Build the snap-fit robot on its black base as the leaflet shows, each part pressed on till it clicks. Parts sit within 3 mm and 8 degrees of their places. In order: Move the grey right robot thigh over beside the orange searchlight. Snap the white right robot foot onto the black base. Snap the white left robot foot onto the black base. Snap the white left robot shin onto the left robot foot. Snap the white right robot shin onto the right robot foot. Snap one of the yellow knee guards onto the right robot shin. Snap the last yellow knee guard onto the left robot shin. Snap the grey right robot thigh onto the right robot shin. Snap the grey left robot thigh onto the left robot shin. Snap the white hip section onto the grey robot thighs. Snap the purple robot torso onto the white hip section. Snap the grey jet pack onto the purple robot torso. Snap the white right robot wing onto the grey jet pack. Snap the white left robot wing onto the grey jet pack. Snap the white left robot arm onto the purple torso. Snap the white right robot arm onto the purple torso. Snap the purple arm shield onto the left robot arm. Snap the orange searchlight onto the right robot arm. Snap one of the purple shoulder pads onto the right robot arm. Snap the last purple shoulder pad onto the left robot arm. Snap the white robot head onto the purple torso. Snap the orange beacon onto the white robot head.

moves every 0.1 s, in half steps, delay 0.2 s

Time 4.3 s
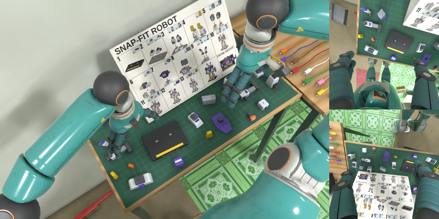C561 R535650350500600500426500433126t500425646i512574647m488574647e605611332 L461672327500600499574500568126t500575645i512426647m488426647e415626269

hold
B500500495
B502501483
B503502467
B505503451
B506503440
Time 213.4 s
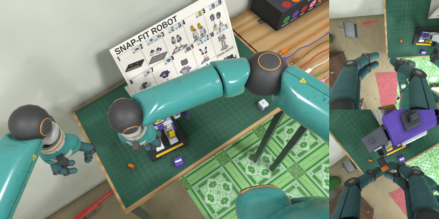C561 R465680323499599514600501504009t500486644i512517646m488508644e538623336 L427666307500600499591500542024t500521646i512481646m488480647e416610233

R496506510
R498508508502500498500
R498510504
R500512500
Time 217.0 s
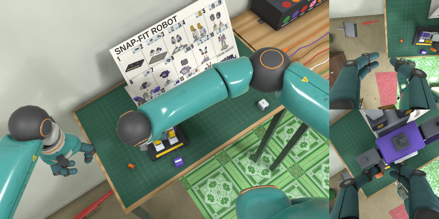C561 R468682330497594535600502505027t500476645i512520647m488520646e540621337 L427666307500600499591500542024t500521646i512481646m488480647e416610233

R508510506t500509499
R510506506
R510504506500500496500t500509498
R508502506t500510498
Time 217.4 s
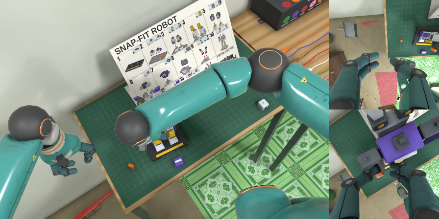C561 R468682330498594535600500504027t500476647i512520647m488520646e539621337 L426666307500600499591500542024t500521646i512481646m488480647e416610233

Rt500510497
R506504506
hold
hold
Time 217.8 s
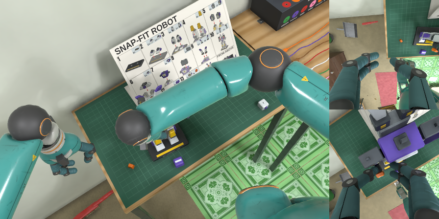C561 R468681330498594535600500505025t500478646i512520647m488520646e539620337 L426666307500600500591500542024t500521646i512481646m488480647e416610233

hold
R506504504t500506498 L516490497500496500500t500504500i500495500m500495500
R504500504 L532482495500488500500t500513500i500486500m500487500
R504490504 L552500490500464500500t500513500i500486500m500486500
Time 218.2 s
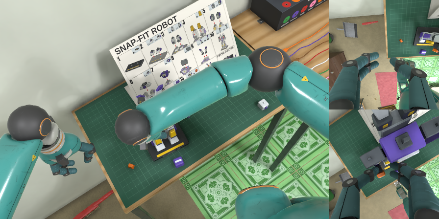C561 R468681330498594535600500505023t500480646i512520647m488520646e539620337 L426666307500600500591500542024t500521646i512481646m488480647e416610233

R506480502t500504498 L567528485500438500500
R518470493498500500500t500500499 L569542483500424498500
R533466482494500500500t500495501i500501500 L563544483500418498500
R561470469488500499500t500494502 L559542487500416498500
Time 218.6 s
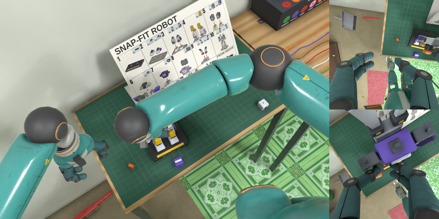C561 R469679331500594535600499504018t500485644i512520647m488520646e540619337 L437666304499600500577501564048t500533646i512468647m488468647e416609232

R588476458484500497500 L558540493500416498500e503504516
R607478465478500497500 L556538499500416498500
R613478483474500497500 L554538504500416498500
R613480517474500497500 L552540508500416498500
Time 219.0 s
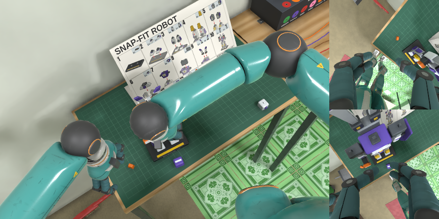C561 R481672324500596528600499504024t500479645i512521647m488520646e548616344 L450675301500600500526500597052t500535646i512466647m488466647e416611234

R604480547474500497500 L549538512500414498500
R587482560478502497500 L547536518500414498500
R571486559482500497500 L545538522500416498500e516514547
R552490548488500499500 L543538528500416498500
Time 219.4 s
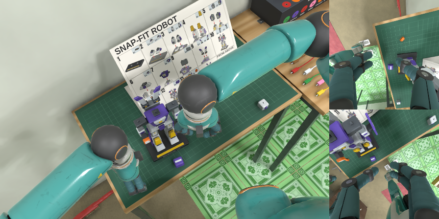C561 R505667327500600510600499505025t500479645i512521647m488520646e572617355 L461683303501600500464500593052t500535646i512466647m488466647e418614242

R536492534494500498500 L542536532500416498500
R517496519 L542536536500416498500
L542538538498416498500
L542542542498416498500
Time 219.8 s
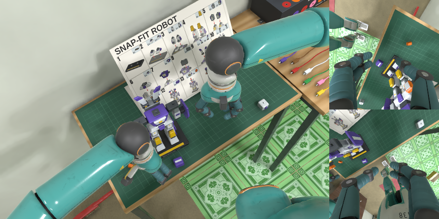C561 R517664337501600500600499505025t500479645i512521647m488520646e588617358 L471691309502600501416501554052t500535646i512466647m488466647e422618252

L544546544500418498500
L542550542500426498500
R500500500498500500500 L538554536500436498500e536532542
L523552523500460500500e525528529
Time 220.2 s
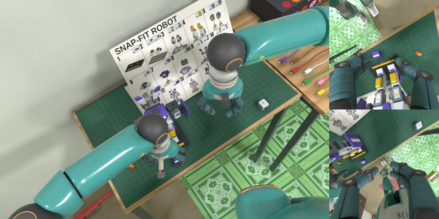C561 R518664338501600500600498505025t500479645i512521647m488520646e588617358 L481700317502600501400502496052t500535646i512466647m488466647e429625264

L511542512502484500500
L502526502
L500508500500500500500
hold
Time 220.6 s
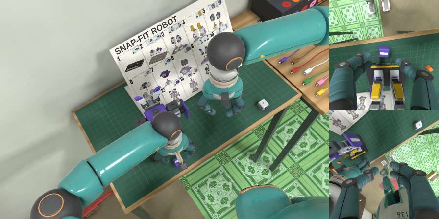C561 R518664338502600499600499505025t500479645i512521647m488520646e589618358 L487711323503600501407503465052t500535646i512466647m488466647e434632271

hold
hold
hold
L502512494t500495500i500505500m500505500
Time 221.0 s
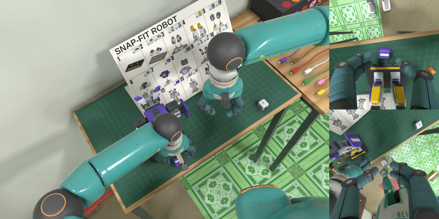C561 R518664338501600499600499505025t500479645i512521647m488520646e589618358 L487712323502600501407503465052t500535646i512466647m488466647e434633271

L504524490
L504528492t500495500i500505500m500505500
L502524498t500494500i500505500m500506500
L500518500t500494500i500505500m500506500
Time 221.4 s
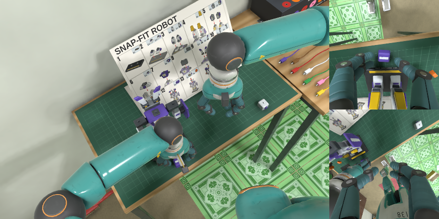C561 R518664338501600499600499505025t500479645i512521647m488520646e589618358 L487715322503600501407503465044t500531646i512470647m488469647e434634270

L500512500t500494500i500505500m500506500
L500506500t500494500i500505500m500506500
Lt500494500i500505500m500506500
Lt500494500i500505500m500506500
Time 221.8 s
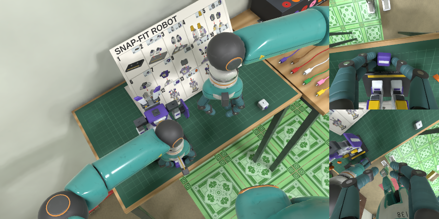C561 R518664338501600499600499505025t500479645i512521647m488520646e589618358 L487719321503600501407503465032t500525646i512475647m488476647e435637271

Lt500499500i500505500m500501500
Lt500496498i500502499m500503498
Lt500492497i500504498m500506498
Lt500488496i500506498m500509497
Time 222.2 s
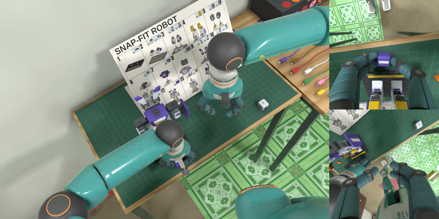C561 R518664338501600499600499505025t500479645i512521647m488520646e589618358 L487719321503600501407503465027t500522646i512478647m488478647e435637271

Li500507498
L500496500
L500476500
L500448500500504500500
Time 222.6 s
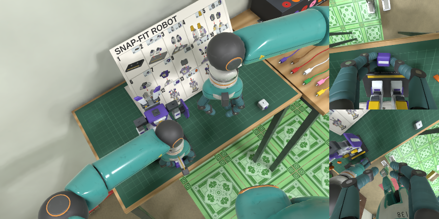C561 R518664338501600499600499505025t500479645i512521647m488520646e589618358 L487719321503600501407503465025t500520646i512478646m488479647e435637271

L502420500500518500500
L502404500500532500500
L500394500500546500500
L500392500500556500500
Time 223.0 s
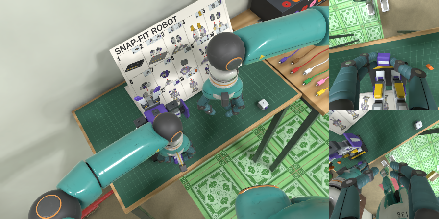C561 R518664338501600499600499505025t500479645i512521647m488520646e589618358 L487706321503600501404503473025t500520646i512478646m488479647e433631270

L500396500500562502500
L498398502500566502500
L494400504498568500500
L484402509498566500500
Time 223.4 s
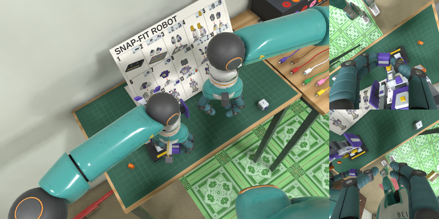C561 R518664338501600499600499505025t500479645i512521647m488520646e589618358 L487683321502600501401502515025t500520646i512478646m488479647e432618268

L469412517500566500500
L451424528500566500500
L430450539500564502500
L416478546500560502500
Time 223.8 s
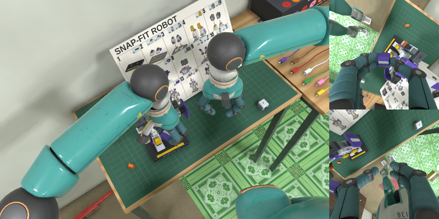C561 R518664338501600499600499505025t500479645i512521647m488520646e589618358 L482663324502600499421502561025t500520646i512478646m488479647e433609267

L418500546498550500500
L430512541500540500500
L459526528500524502500
L487532513500510502500
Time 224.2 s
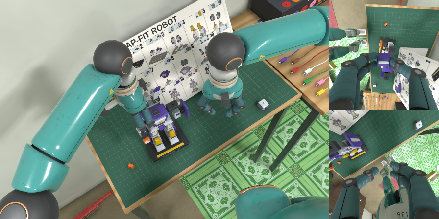C561 R518664338501600499600499505025t500479645i512521647m488520646e589618358 L465659334502600498451503587025t500520646i512478646m488479647e433609267

L498522506
L500508502
hold
hold
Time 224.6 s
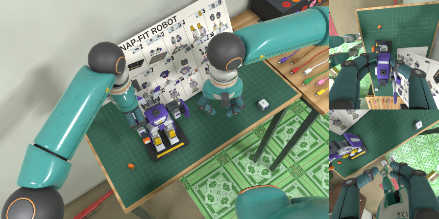C561 R518664338501600499600499505025t500479645i512521647m488520646e589618358 L462664337502600498458503591025t500520646i512478646m488479647e434612269

hold
L504504500500498500500
L506508500
L506512500
L504510500498498500500
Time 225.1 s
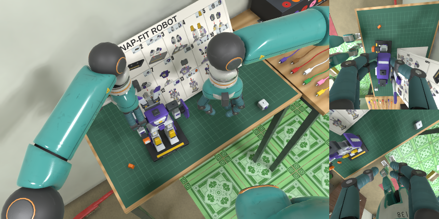C561 R518664338501600499600499505025t500479645i512521647m488520646e589618358 L462664337502600498457503590025t500520646i512478646m488479647e434612269

L502512500
L502512500500500500500
L500512500
L500510500
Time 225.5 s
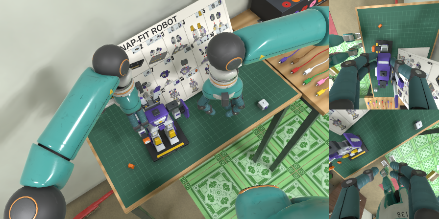C561 R518664338501600499600499505025t500479645i512521647m488520646e589618358 L463666337501600497456503590025t500520646i512478646m488479647e434613269

L500508500
hold
hold
L500512500t500484494i500513496m500513496
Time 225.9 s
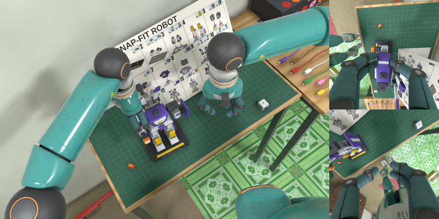C561 R518664337501600499600499505025t500479645i512521647m488520646e589618358 L463668337501600497456503590025t500520645i512478646m488479647e434614269

R500500500 L498518500t500476489i500519493m500519493
L498522500m500520493
L498526500
L500524500
L500526498
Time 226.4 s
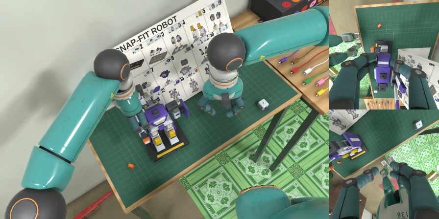C561 R518664337501600499600499505025t500479645i512521647m488520646e589618358 L463669337501600498456503590024t500519645i512478646m488479646e433615269

hold
hold
L500514500t500482493i500514496m500515496
L500506500t500494498i500505499m500505499
L500504500t500501500i500499500m500499500
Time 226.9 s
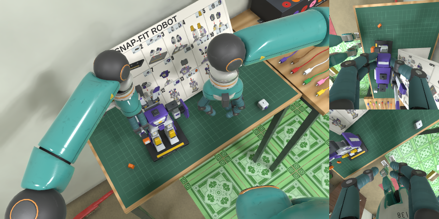C561 R518665337502600499600498505025t500479645i512521647m488520646e589618358 L463669337502600498456503590024t500520645i512479645m488479646e433615269

L500504500t500502500i500498500m500498500
Lt500503500i500497500m500497500
L500500500t500504500i500496500m500496500
L502482498t500514500i500488500m500488500
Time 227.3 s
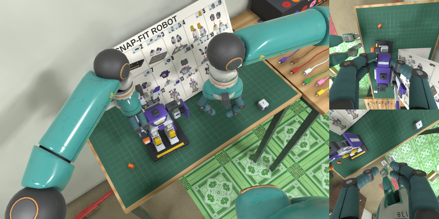C561 R518664337501600499600499505025t500479645i512521647m488520646e589618358 L463669337502600497456503590028t500522645i512476646m488477646e433615269

L506464494i500490500m500490500
L525450473t500509500e497466486
L548450448500502500500e491464478
L571468437i500499500e491474480
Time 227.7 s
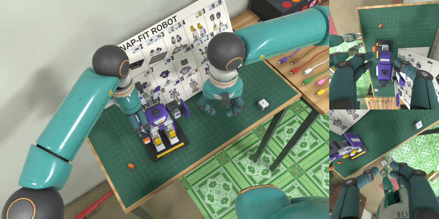C561 R518664338501600499600499505025t500479645i512521647m488520646e589618358 L464664336501600497456503590050t500534645i512467646m488468646e433613269

L589496436498504500500i500500501e498488494
L602516443498504498500
L604530451498504498500
L606542457498504498500
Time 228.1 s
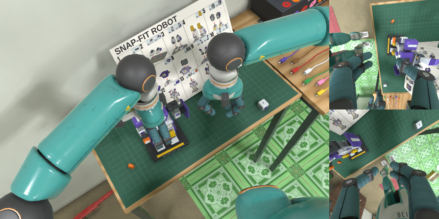C561 R518664337501600499600499505025t500479645i512521647m488520646e589618358 L480659322501600498459502591052t500535645i512465646m488466646e432607265

L604548463498504500500
L603554473500504500500
L601560483500506498500
L598566492500506498500
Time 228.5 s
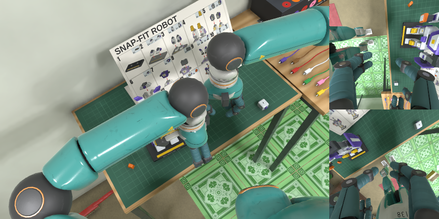C561 R518664337501600499600499505025t500479645i512521647m488520646e589618358 L503668313500600497461503592052t500535645i512466647m488466646e438609272

L596570500500504500500
L592572506500504500500
L589574510
L579568512500502498500
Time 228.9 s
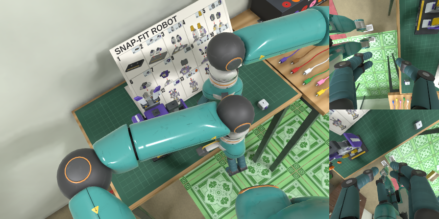C561 R518664338502600499600499505025t500479645i512521647m488520646e589618358 L524682311500600497465503593052t500535645i512466647m488466646e452616285

L567560511500504498500
L550546510
L536532506
L518516503
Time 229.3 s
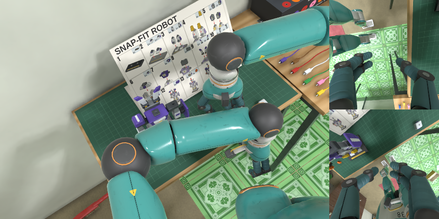C561 R518664338501600499600499505025t500479645i512521647m488520646e589618358 L540696313501600496467504594052t500535645i512466647m488466646e467625293

hold
hold
hold
hold
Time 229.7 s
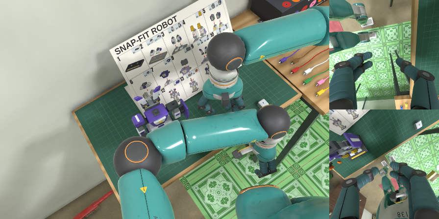C561 R518664337501600499600499505025t500479645i512521647m488520646e589618358 L544699314501600496467504594052t500535645i512466647m488466646e472628294

hold
B502497502
B504492505
B507487508
B509481511
B512476514
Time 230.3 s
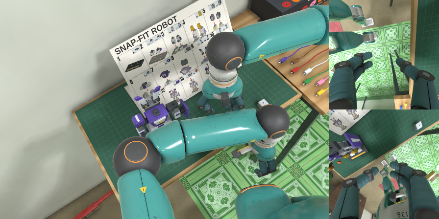C561 R518664338502600499600498505025t500479645i512521647m488520646e589618360 L544699315501600497466503594052t500535645i512466647m488466646e473628295

B514472517
B516470519
B517467521
B518465522
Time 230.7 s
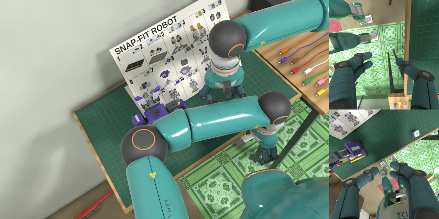C561 R519664347502600499600499509025t500479645i512521647m488520646e589618370 L547699324501600497463503593052t500535645i512466647m488466646e476628301

B519464522
B519465522
B518466521
B517467520
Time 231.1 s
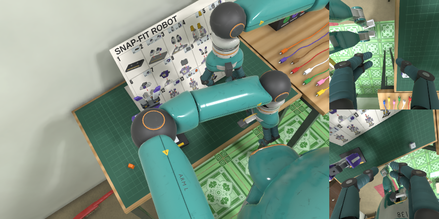C561 R521664359502600500599499516025t500479645i512521647m488520646e589618388 L550699339501600497457504590052t500535645i512466647m488466646e481628311

B515470518
B513474517
B511478514
B509482511
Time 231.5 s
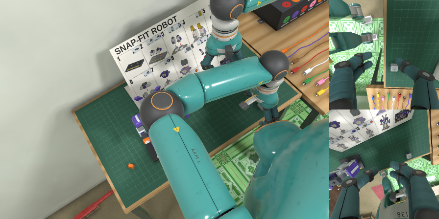C561 R522664371502600499598499522025t500479645i512521647m488520646e588618404 L552699353502600497451504587052t500535645i512466647m488466646e485628320

B506488507
B503493504
hold
hold
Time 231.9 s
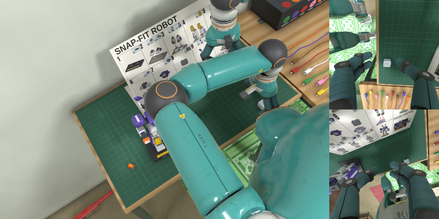C561 R522664378502600499597499525025t500479645i512521647m488520646e587618413 L552699361502600497448504585052t500535645i512466647m488466646e486628326

hold
hold
hold
R514488507t500492500i500507500m500507500 L496474496
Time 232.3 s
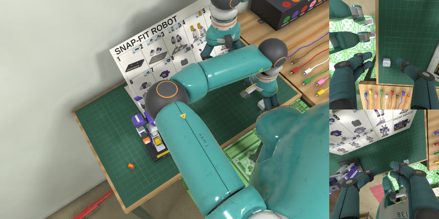C561 R522664378502600500597499525025t500479645i512521647m488520646e587618413 L552699360502600497448504585052t500535645i512466647m488466646e487628326

R531478517500504500500 L489446488
R560496533498516502500 L477420477
R584528548498528502500 L466408466
R597544556496538502500 L458398460
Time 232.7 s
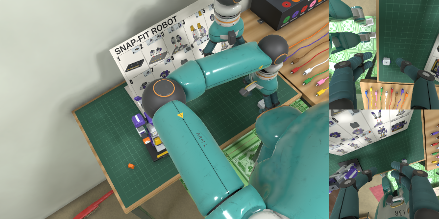C561 R525662380501600500597499524034t500474645i512525647m488524646e591616414 L551693360502600497448503585052t500535645i512466647m488466646e485624325

R595546556496544502500m500501500 L454396456
R589550560496548500500 L452396452
R579554566494548500500 L452398452
R560558579494550500500 L452398452
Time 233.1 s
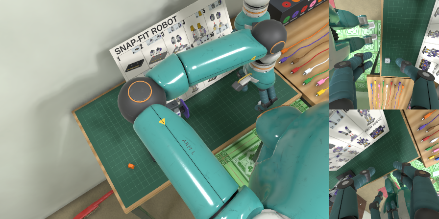C561 R545670391499600497600501498039t500471645i512528647m488527646e617619416 L543672352502600497448503585052t500535645i512466647m488466646e475612317

R540560590494552500500 L452396454
R512560598494552500500 L452396454
R489558601494552500500 L452400454
R466554598494552500500e461530514 L456410458e481446437
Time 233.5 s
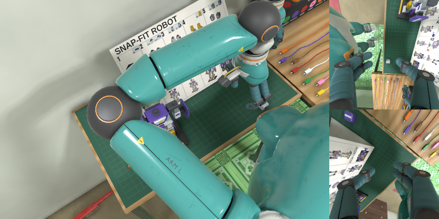C561 R558682408497600493592500461040t500471645i512528647m488528646e635620412 L532650341502600498448503585052t500535645i512466647m488466646e466600305

R452550596494550500500 L462420464e489444438
R442548595494546500500 L473440473e494460452
R440552593494542498500 L481458481
R446554581496534498500 L490478492
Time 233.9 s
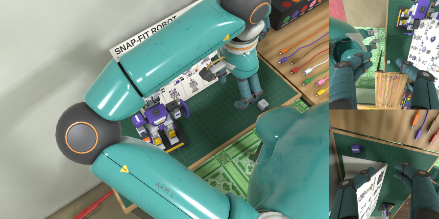C561 R553694429493599489570497429040t500471645i512528647m488528646e629627415 L522630332502600497448503585052t500535645i512466647m488466646e462589291

R455552562498526500500 L496494498
R470548535500514500500
R483540513
R492524500
